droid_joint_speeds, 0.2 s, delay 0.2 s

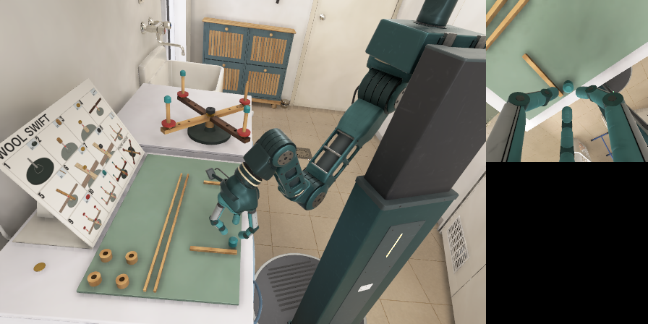R joints -111 32 115 -11 -108 -171, -66 430 74, 0 0 -100, 8 -100 0, 33, tips 0 -24 152, 22 13 153, -21 12 153. Torso joints 589. Base. Camera -510 603 621, 76 -29 -58, -28 -95 12

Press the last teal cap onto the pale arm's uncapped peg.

[-0.01, -0.27, -0.04, 0.01, 0.30, 0.07, 0.79, 0.000, 0.008, 0.000, -0.007, -0.003, 0.004, 0.000, 0.000, 0.000, 0.000, 0.000, 0.000, 0.00]
